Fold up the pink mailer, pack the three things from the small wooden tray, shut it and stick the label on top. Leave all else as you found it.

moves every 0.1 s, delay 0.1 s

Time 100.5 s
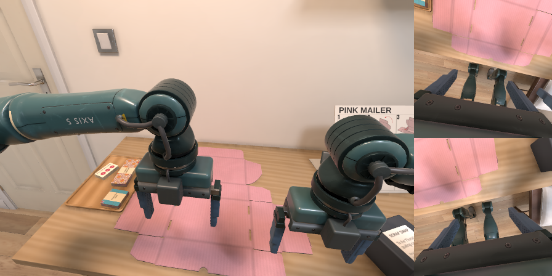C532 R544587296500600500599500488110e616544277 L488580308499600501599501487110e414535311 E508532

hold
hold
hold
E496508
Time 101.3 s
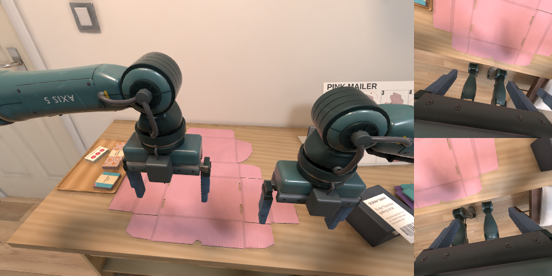C540 R538584301500600500600500497110e611540288 L480577308499600501600501496110e407531303 E502540

hold
hold
hold
hold
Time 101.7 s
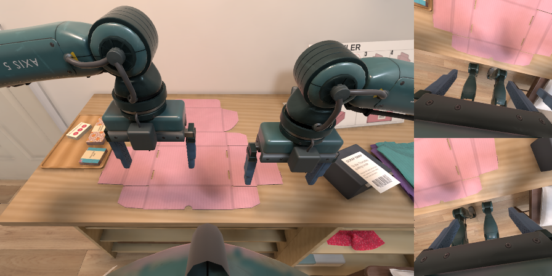C545 R535582303500600500600500501110e609539293 L477575307499600501600501501110e404530300 E500545

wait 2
R492506490490513508490 L500507496490486492490
R484511482479527516500 L499513492481472485500
R480509483475532518500 L499512494477466483500
R480504486475533517500 L500508497477465483500
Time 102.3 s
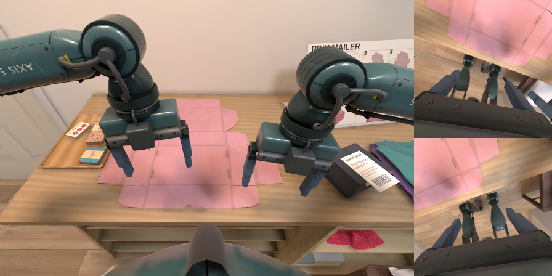C545 R530585298482597482596513474100e613545289 L477579305516598485595489528100e395538295 E500545

R481501491475534515500 L499504502478464484500
R482497498475534514500 L498502506478464485500e473514472
R484495504475534513500 L496500511478464485500
R485493510475535512500e513508481 L493499515479464486500
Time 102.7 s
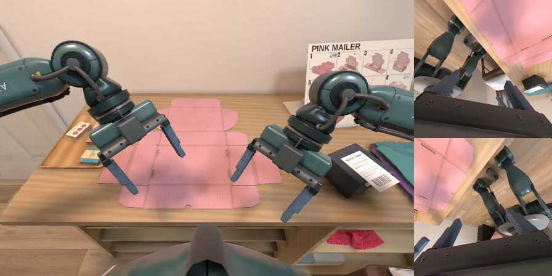C545 R522584295448578466566512426100e619552281 L476580307551581472562487577100e383545282 E500545

R484488515474534512500e511505484 L489498520479463487500
R484483519474533513500e507505487 L488496524479464487500
R483478523473532514500e506505489 L495489527479465484500
R484475527473532514500 L503480529479466482500
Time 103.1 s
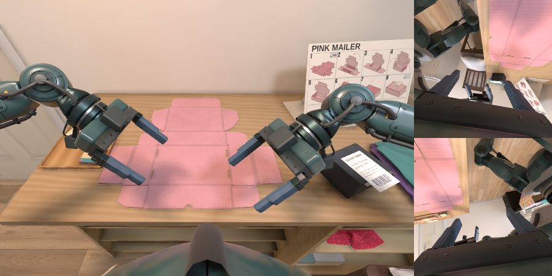C545 R515578302419553473521484404100e623554275 L472579316579560486511509599100e375548270 E500545

R488475532472532514500 L502477533478467481500
R493477535472531514500 L496478536477467481500
R499481539471530514500 L489481539477467481500
R505484541471530515500 L482484540477467481500
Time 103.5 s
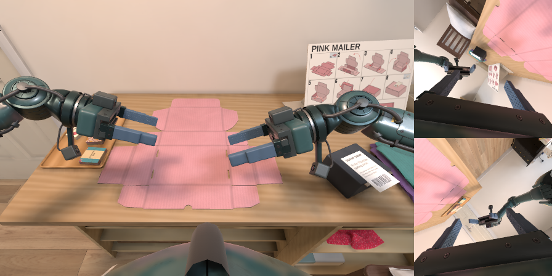C545 R510569315405530495488449415100e624555273 L472570329592538511473539588100e373549266 E500545

R511488543471530515500 L475488540477468480500
R516493543470529515500 L469492540477468480500
R521498543470529515500 L462497538477468480500
R526502542470529515500 L457501536477468480500
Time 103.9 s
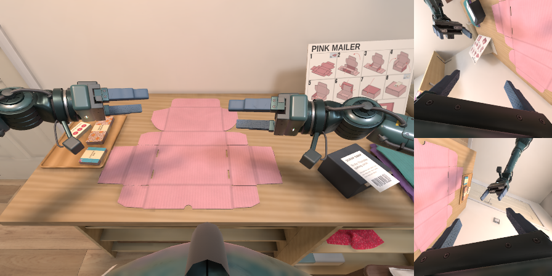C545 R516564336406513532474411463100e626553270 L460565348584519550456579543100e370548259 E500545

R526507538470528516500 L452506532477468479500
R522511534469527517500 L451510528478468479500
R513515528468524519500 L465513523476472477500
R504517523467522520500 L482515518475476474500
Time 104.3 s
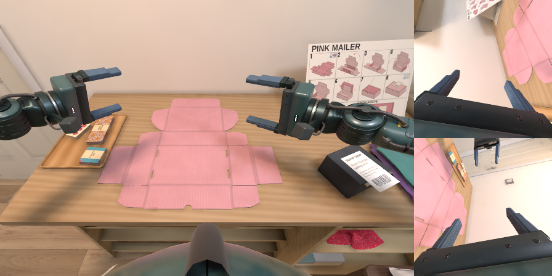C545 R526567352423515562494401516100e626545272 L439568361558518579477597494100e369543256 E500545

R500523518466521520500 L495520514474477472500
R500526514466521518500 L500525509473478473500
R500531508466522517500 L502530503472478474500
R499534503465522516500 L504533499471478475500
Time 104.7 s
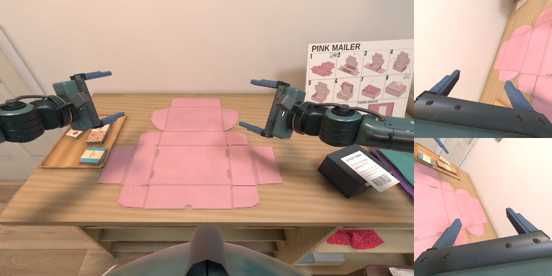C545 R526577359438530573533426558100e620542281 L437577367540531586526586457100e372539263 E500545

R499538496465523514500 L506537492470477477500
R499539491465524513500 L507539486469477479500
R498542483464524511500 L509541479468476480500
R499541476464525508500 L510542472467475482500
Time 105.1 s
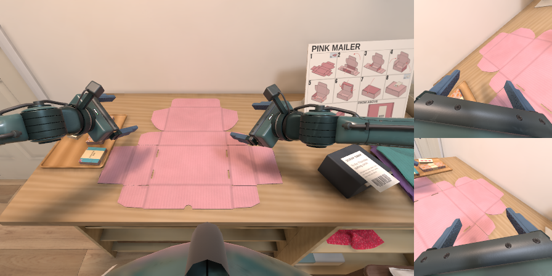C545 R525594357454557568568472568100e614542288 L439593363526558578569545443100e375538271 E500545

R499540468464525505500 L511541463466475486500
R499538462464526503500e485501515 L512538456466475489500
R500534455465526499500 L513535448465475493500
R501529448465526495500 L512531442463475496500
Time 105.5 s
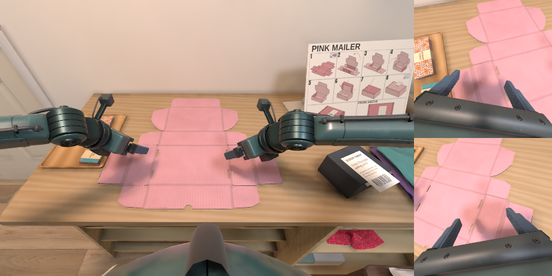C545 R525611342472586543591509541100e607543294 L444610346516586548593503464100e379539278 E500545

R503523442465526491500 L511523435463476500500
R504516443467523489500e481502514 L510515435465479503500e514496519
R503508463479514493500 L506508458478487503500e511492513
R501502487 L502502487492496501500e503497504
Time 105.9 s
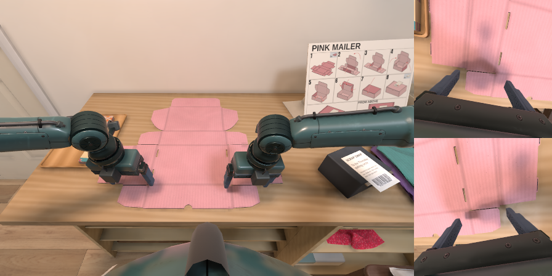C545 R526620318493600502600507502100e600545299 L449620319506600503600494499100e384538285 E500545

hold
R500500501 L500500501500500500500
hold
hold
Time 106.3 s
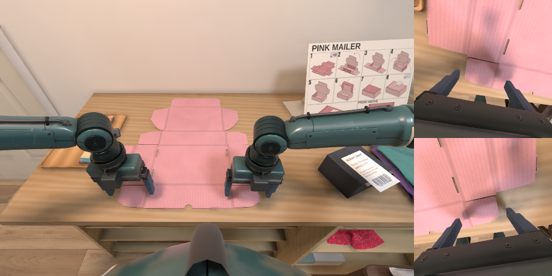C545 R527620317493600500600507500100e601545299 L449620318506600500600494501100e385538285 E500545

R500502501 L500502500
R499509502500500499500 L499511501
R498515503 L498518501
R498512502 L498514501
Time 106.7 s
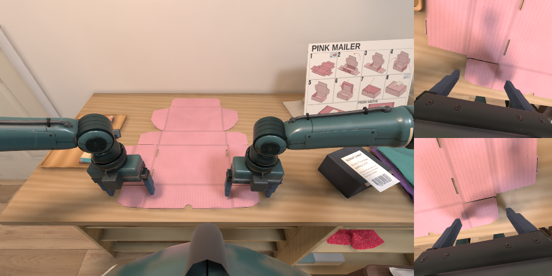C545 R526623318494600500600506500100e599547300 L449623318506600500600494501100e385540285 E500545

R499505501 L499506500
R500503500 L500502500
R500502500 L500502500
R500501500
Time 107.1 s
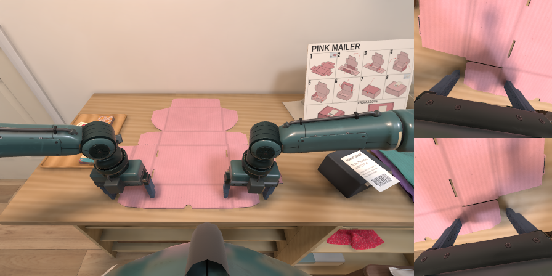C545 R526625318495600500600505500100e598547301 L449625318506600500600494500100e385541286 E500545

L500502500
hold
hold
R492501500 L508502500
R485501500 L515501500
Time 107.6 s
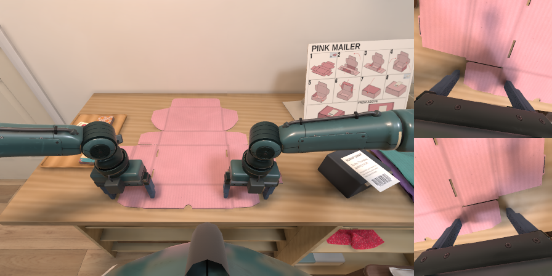C545 R526625318495600500600505500101e598547301 L449625318505600500600495501100e386541287 E500545

R488501500 L513501500
R495500500
R495497500500500500500 L505498500500501500500
R495494500500500497500 L505494500500501502500
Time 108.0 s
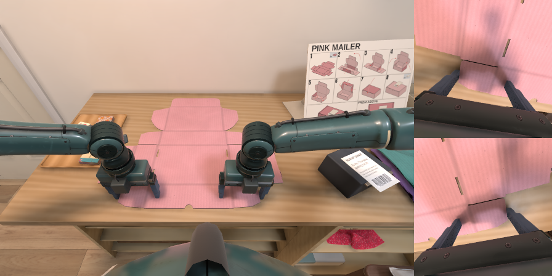C545 R523625318496600500600504500101e595547303 L452626318504600500600496501101e388541289 E500545

R494490500501499496500 L506490500500500504500
R493488500501499496500 L507488500500500504500
R490484500500500500500 L509485500500501500500
R488481501500500505500 L512482500500501496500
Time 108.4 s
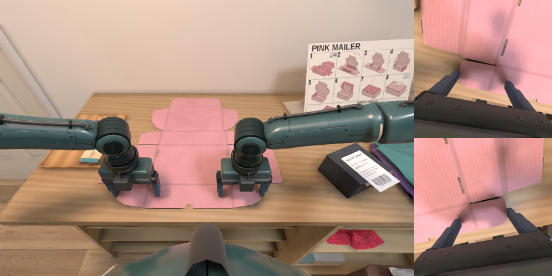C545 R523622318504600500600496500102e591545305 L452622318496600500600504501102e391539291 E500545

R485481500500500508500 L514481500500500493500
R485483500500500508500 L515483500500500491500
R488491500500499507500 L511491500
R494499500 L506499500500501495500
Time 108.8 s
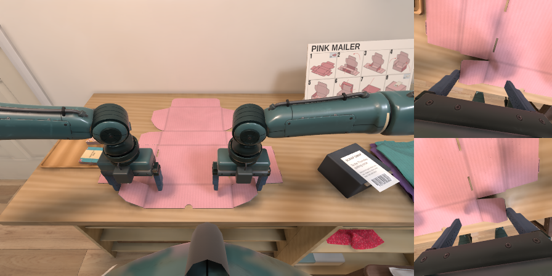C545 R519613318498600500600502500102e592542305 L456614319502600500600498501101e390537290 E500545

R500507500500500505500 L500507500500501495500
R505513500500500506500e514505492 L495512500500500494500e491503490
R506517500 L494516500500500495500e492505492
R505515500500499506500 L495515500500500494500
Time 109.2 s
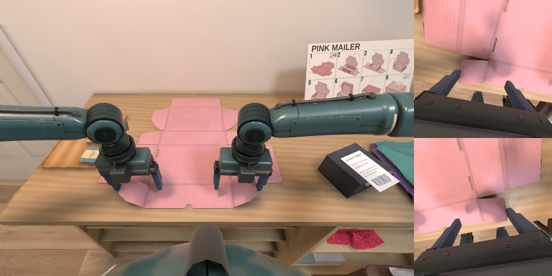C545 R521616318495600500600505500101e596544303 L454616319506600500600494501101e387538288 E500545

R508502500500499515500 L491503500499500485500
R512489500500500523500 L488489500500501477500
R511489499500501517500 L490488500501500484500
L496495499500500494500
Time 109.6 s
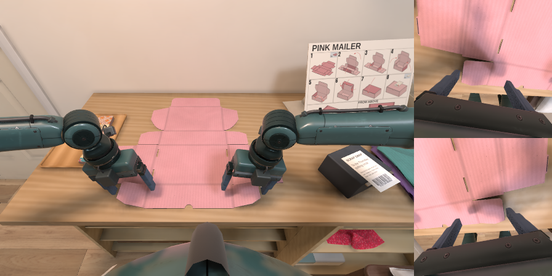C545 R525615319473596500596527500100e610546292 L449616318527596500596473500100e377540275 E500545

R500500501500500501500
R500500500 L500501501
R501500499500500500496 L500501500500500500496
R505503499500500503500 L496504499500500497500
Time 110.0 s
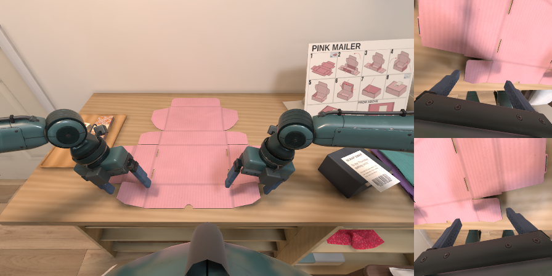C545 R526615318471596500596529500100e610546291 L449615318529596500596471500099e377540274 E500545

R508507499500500505500 L492507499500499494496
R509509499500500506500 L491508499500499493500
R508509499500500506500 L493509499500500494496
R506510499500500506500 L495509499500500495500
